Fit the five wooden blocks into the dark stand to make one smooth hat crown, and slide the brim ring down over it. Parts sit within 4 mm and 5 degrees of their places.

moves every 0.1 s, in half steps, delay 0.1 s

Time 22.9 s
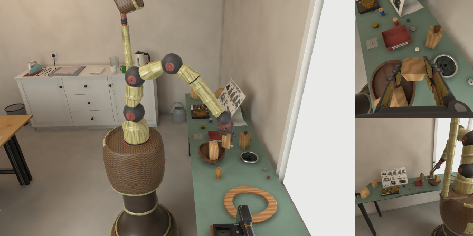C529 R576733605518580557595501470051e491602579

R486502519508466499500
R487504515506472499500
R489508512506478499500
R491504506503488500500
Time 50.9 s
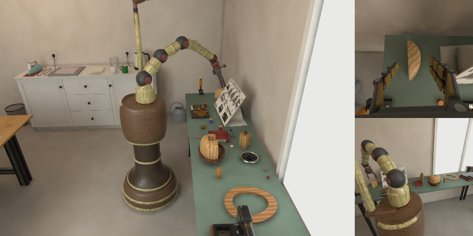C529 R607735845538593503508500400089e505619787

hold
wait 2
R496496495
hold
R496494495
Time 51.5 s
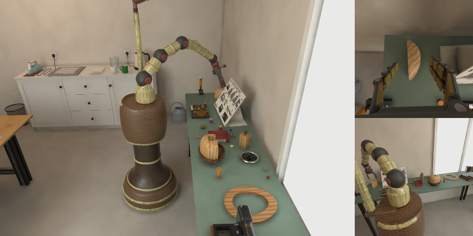C529 R607735845538593503508500400089e505619787

hold
hold
R508520496500500500481
R518546496
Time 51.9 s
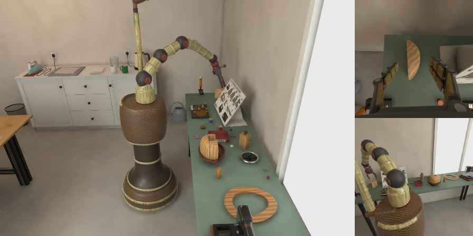C529 R607735845538593503508500400089e505619787

R522566497
R524564498502498501500
R520558497
R514546498501500498500
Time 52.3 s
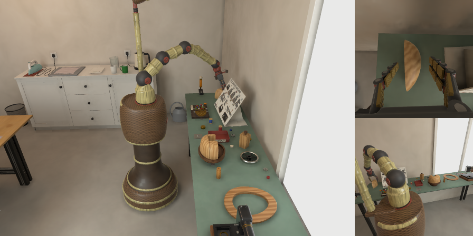C529 R612750844536593503508500400085e511630789

R510534500
R507526500
R503514500
hold
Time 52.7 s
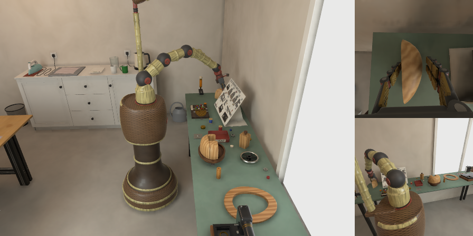C529 R615758845537593503508500400070e514638790

hold
R497494498501500498469
hold
R497496498500500500500
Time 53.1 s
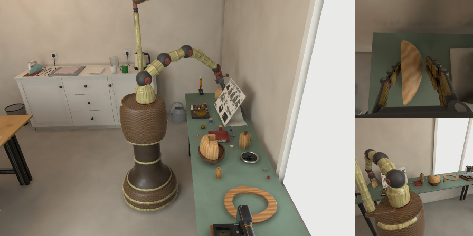C529 R615758845537593504508501400070e514638790

hold
hold
hold
hold
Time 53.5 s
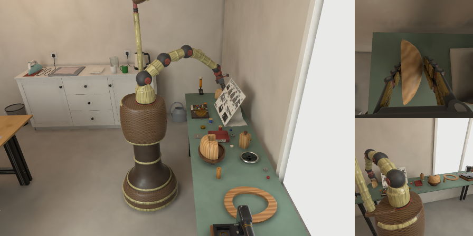C529 R615758845537593504508500400052e514638790

hold
hold
hold
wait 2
R498468499
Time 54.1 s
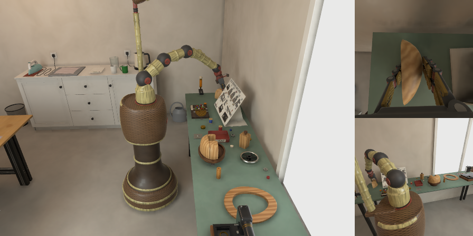C529 R615758845537593503508500400049e514638790

R498438499
R498404499
R495390496
R497382498500502500500
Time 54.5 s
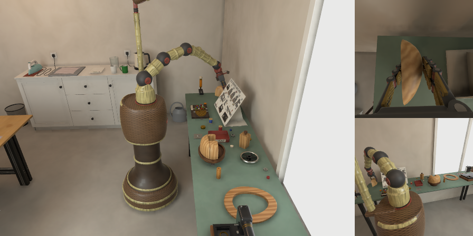C529 R615748845537593503508500400049e512631788

R497382498500504500500
R494384495500506500500
R490384493500512500500
R487384488500520500500
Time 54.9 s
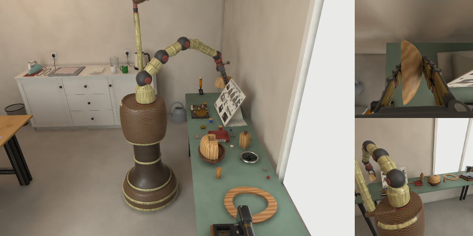C529 R614724844537593503506500400049e507619785

R482386484500530500500
R474396478500542500500
R467410474500552500500
R465432470500558500500
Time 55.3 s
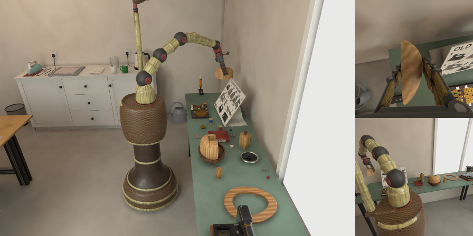C529 R611701841537593495484501401049e502610783

R464448468497560500500
R462466470497562500500
R462474470498562499500
R462478467500562500500
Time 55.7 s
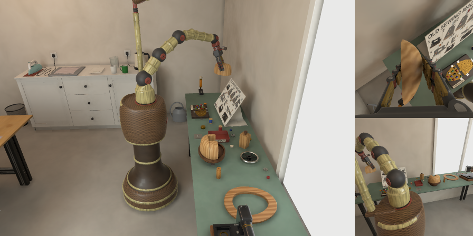C529 R603691835531593479443501418049e499607785

R462480467500560500500
R462484467500560500500
R461490469497562500500
R462492470497562500500
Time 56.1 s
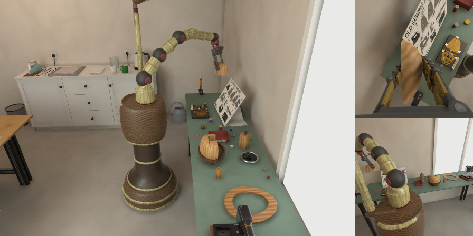C529 R596688829519593468413501451049e499608785

R462496470500560500500
R461496469500560500500
R459494468500560500500
R461498469499560502500
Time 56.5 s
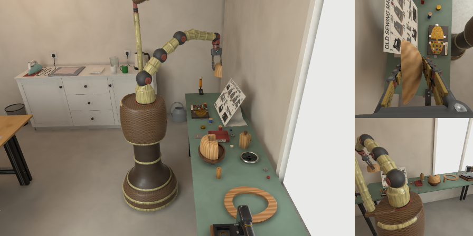C529 R588687823503593463400501494049e501609784

R462500470499560502500
R462502470499560502500
R461502472500560500500
R461500472500560500500
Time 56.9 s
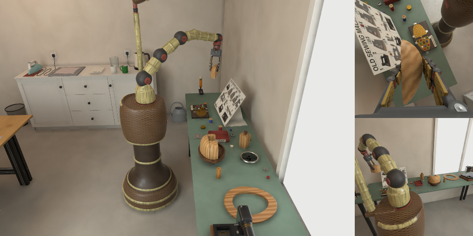C529 R580688817486593465408500538049e503608781

R461500472500560500500
R461502472499560502500
R462504470499560502500
R463504473500558500500
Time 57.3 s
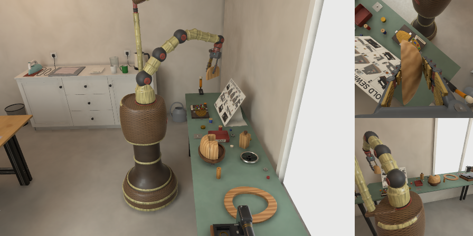C529 R572690811472593475434500575049e502604774

R463504473500558500500
R463502473498560499500
R463504473498560499500
R463504473500558500500
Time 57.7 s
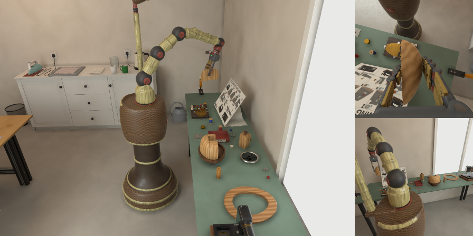C529 R565692805464593490474500596049e499597766

R463506473500558500500
R466506472500558500500
R464506471500558500500
R464504471499560502500
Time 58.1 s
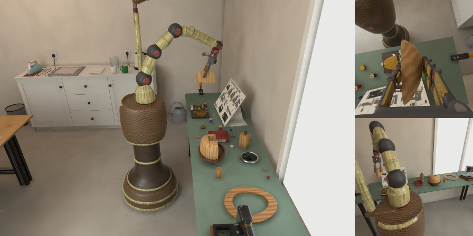C529 R557695799464593509524500597049e490587754

R464506471499560502500
R466508472500558500500
R466508472500556500500
R466506475497554500500
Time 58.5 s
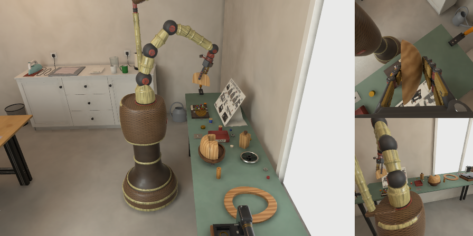C529 R550697794470593522560500580049e483582748

R471504476497552500500
R474504478500544500500
R477504481500536500500
R482502484500530500500
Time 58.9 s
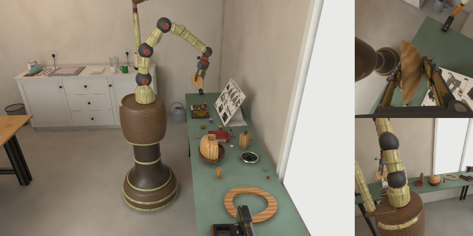C529 R544700789481593532586500552049e472577743

R487500488500522500500
R490496493500512500500
hold
hold
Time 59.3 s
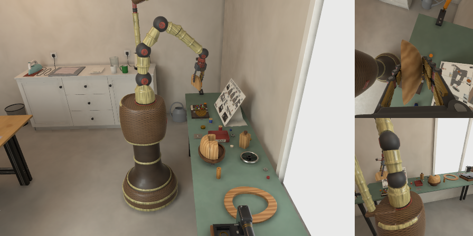C529 R541701787486593535593500536049e467575740

R500496497
hold
hold
B500498499
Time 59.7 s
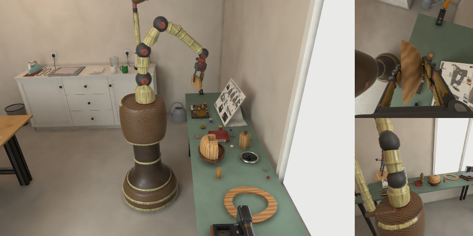C529 R542701787486593535593500536049e468575740

B502493497
B504486494
B506478491
B507470488
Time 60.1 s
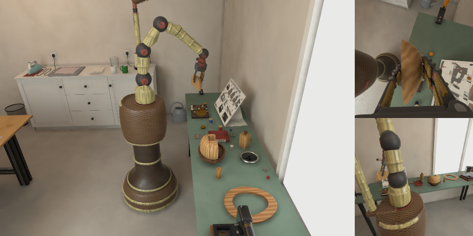C529 R543701782487593535594500535049e469575734

B509463485
B511457482
B512451480
B513445478
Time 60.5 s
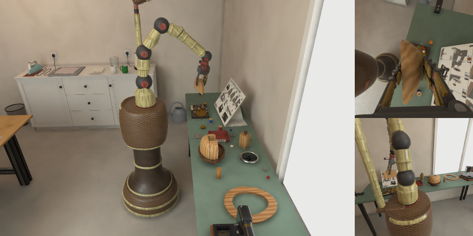C529 R547701762488593536595500531049e471575719

B514441476
B514437474
B515434473
B516432473
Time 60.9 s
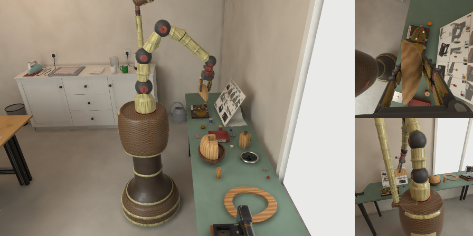C529 R553701727491593536597500524049e473575690

B516431472
B516430471
B516431472
B516432473
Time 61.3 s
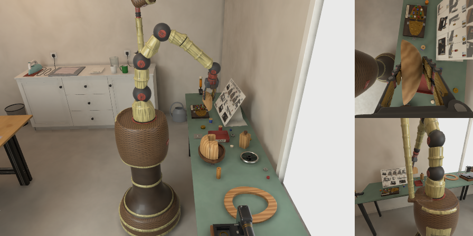C529 R556701685494593537599500516049e474575655

B515434473
B514438474
B514442476
B513447478
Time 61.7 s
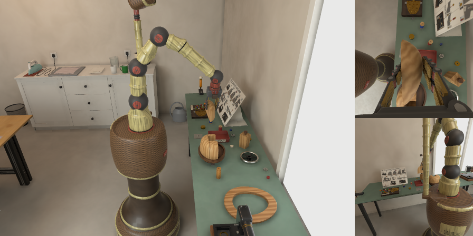C529 R556701645497593538600500508049e472575622

B511452481
B510458483
B509464486
B507472488
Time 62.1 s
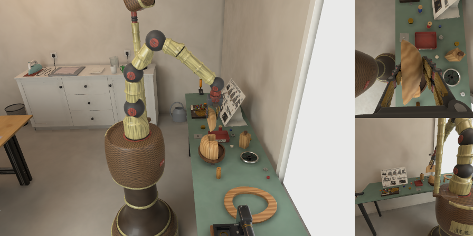C529 R554701616499593538600500502049e468575598

B505479491
B503487495
R498496503497500500500 B501494498
hold
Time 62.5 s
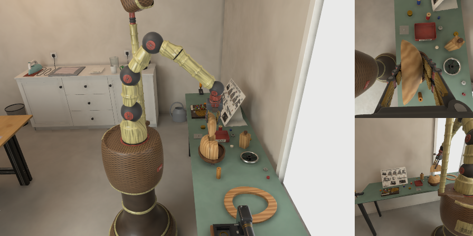C529 R552701602500593538600500499049e466575587

R499494502
hold
hold
hold
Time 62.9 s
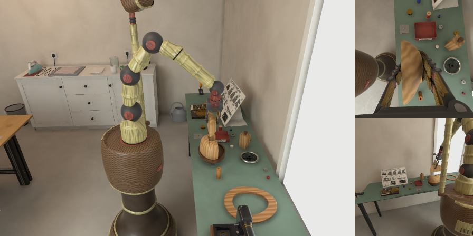C529 R552701602500593537600500499049e466575586

hold
hold
hold
R524502501
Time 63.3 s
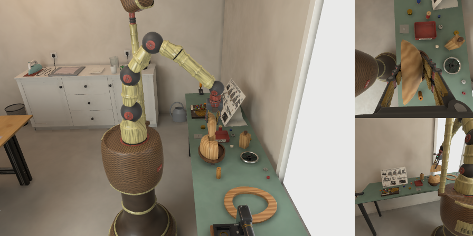C529 R552701602500593537600500499049e466575586

R552510503
R571522505
R575534505501498498500
R570548506
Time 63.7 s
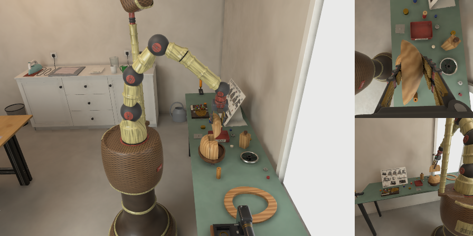C529 R562704603499593537600501499049e476579586

R558560505
R539562504
R522556501
R508546499
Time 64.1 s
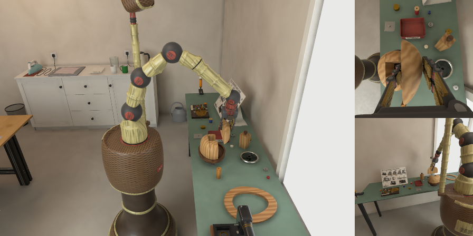C529 R576717604499593537600501500049e491589585

R501536498
R498518499
hold
hold
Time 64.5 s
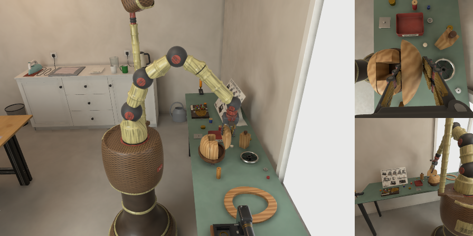C529 R578726604500593537600500500049e496593585

hold
R475496494
R455498490500498500500
R448504489
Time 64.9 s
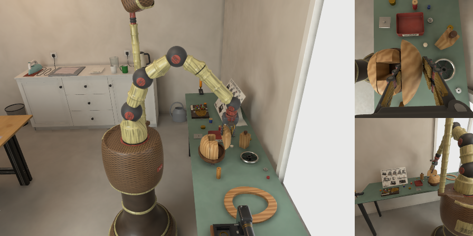C529 R576726604500593537600500500049e495593585

R457514491497498500500
R472528494
R488536499
R493536500
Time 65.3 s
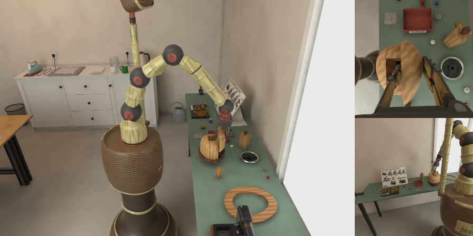C529 R567730602500593536600500502049e492591585

R493530500
R490522497
R490518497
R493516500
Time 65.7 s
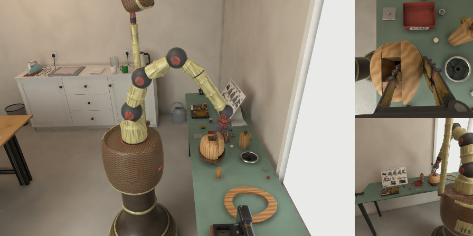C529 R566739603499593536600500502049e496595584

R497514500
R500512500
R501508498
R498506499
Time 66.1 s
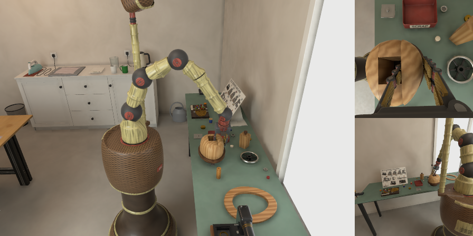C529 R566743603499593536600500502049e498597584

R497504498
hold
R498498499
hold
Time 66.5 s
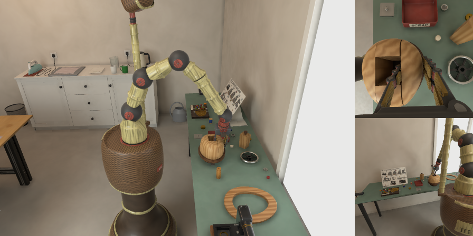C529 R566745603500593536600500501049e499598584

hold
R498500499500500500517
hold
hold
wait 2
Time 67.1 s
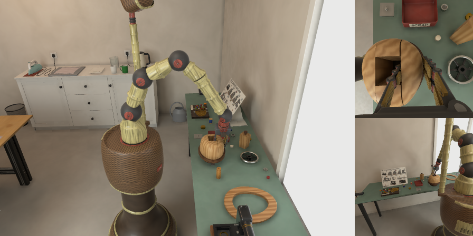C529 R566745603499593536600500501049e499599584

hold
hold
hold
R496480499
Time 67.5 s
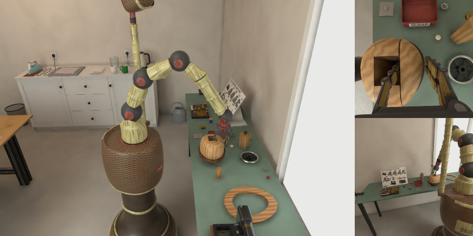C529 R567745602499593536600500501066e499599584

R497454500
R498432499
R496426499
R503422502503502500504
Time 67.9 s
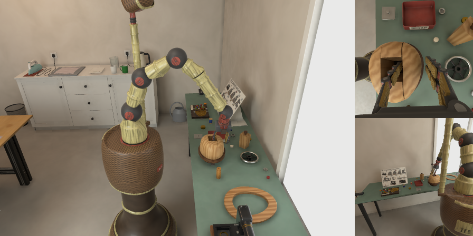C529 R567737603500593536600500501066e495594584

R521420508507504500500
R547438517512506501500
R579468531520512500500
R598498539526514499500
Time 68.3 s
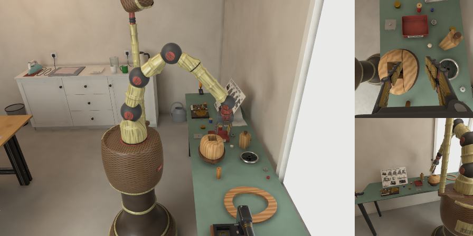C529 R572721605501592540600499498066e491589585

R605510540527516497500
R599512538525516496500
R592510537525516496500
R580510533522514494500
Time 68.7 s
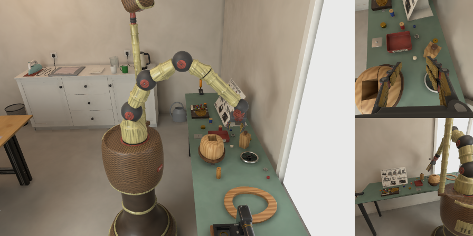C529 R594723613506583555599501488070e505601583

R569510528519512494500
R555508523516510495500
R544506517514510495500
R529504511508508496500
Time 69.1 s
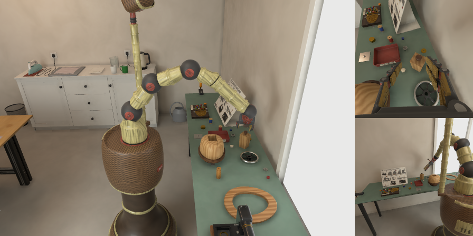C529 R609726620513574566598501480070e514612582

hold
hold
hold
hold
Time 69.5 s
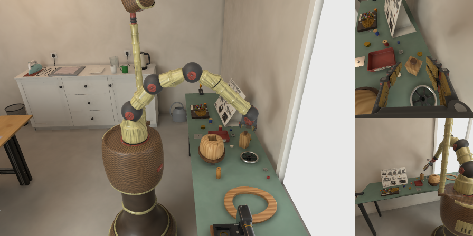C529 R613726621516572568597500477070e516614582

R499520514500500500474
R502542531
R504552538
R504546535
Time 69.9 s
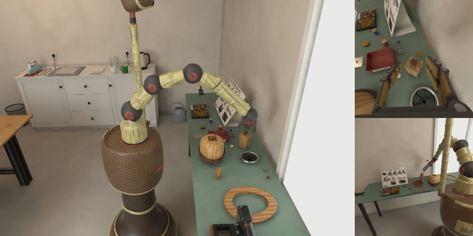C529 R614731625516572568597501477070e518617584

R503536527
R500526520
R499510512
R498502503
